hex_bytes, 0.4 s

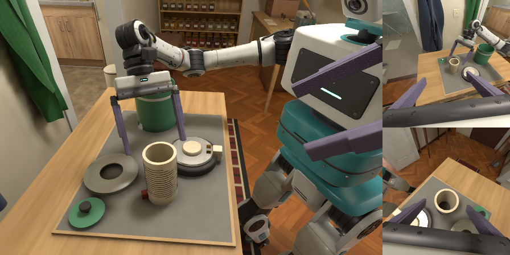R -79 365 431, 22 84 -50, -92 0 -40, 128. L 168 170 268, -74 63 22, 21 -9 97, 128. Camera 1380, 1 59 81, 100 -2 0

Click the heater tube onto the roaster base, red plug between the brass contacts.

805804A8E800800800500800800800800800800000
